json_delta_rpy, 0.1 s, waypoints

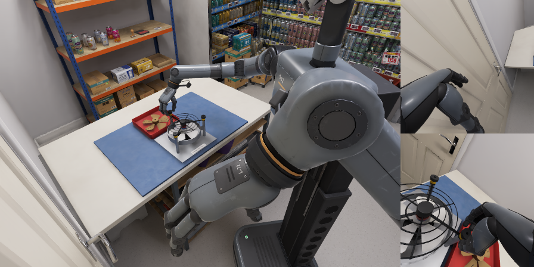R 531 -536 164, -2 -1 -100, 82 57 -2, 31, tips 16 23 124, 26 71 125, 6 70 124, -13 40 67. L 429 416 616, 0 0 -100, -100 0 0, 96, tips 17 13 122, 29 -106 123, 6 -107 125, -18 -107 121. Base. Camera 459 601 946, -6 -76 -65, -99 12 -5

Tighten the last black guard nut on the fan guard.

{"right": {"position": {"x": 0.5, "y": 1.1, "z": 2.2}, "rotation": {"roll": 0.9, "pitch": -0.6, "yaw": 24.0}, "grip": 0.24, "thumb": {"thumb_x": 0.0, "thumb_y": 6.0, "thumb_z": 0.0}, "index": {"index_x": 0.0, "index_y": -5.0, "index_z": 0.0}, "middle": {"middle_x": 0.0, "middle_y": -5.0, "middle_z": 0.0}, "ring": {"ring_x": -0.1, "ring_y": 0.0, "ring_z": 0.1}}, "left": {"position": {"x": 1.0, "y": 0.2, "z": 0.0}, "rotation": {"roll": 0.0, "pitch": 0.1, "yaw": 0.0}}}
